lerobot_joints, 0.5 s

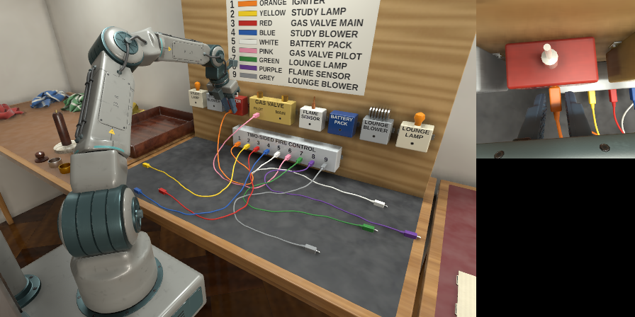R joints -47 47 -51 71 36 53 -2, 723 201 194, 41 -1 -91, 0 -100 2, 22. Torso joints 453. Base. Camera -131 -440 528, 72 52 -46, 57 -82 -3
{"j1.pos": -46.8, "j2.pos": 47.1, "j3.pos": -50.8, "j4.pos": 71.2, "j5.pos": 35.5, "j6.pos": 53.4, "j7.pos": -2.1, "grip.pos": 20, "t1.pos": 453.1, "forward.pos": 0.0, "left.pos": 0.0, "turn_left.pos": 0.0}

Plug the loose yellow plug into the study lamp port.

{"j1.pos": -54.0, "j2.pos": 32.0, "j3.pos": -47.3, "j4.pos": 88.2, "j5.pos": 32.0, "j6.pos": 45.4, "j7.pos": -17.6, "grip.pos": 20, "t1.pos": 453.1, "forward.pos": 0.0, "left.pos": 0.0, "turn_left.pos": 0.0}
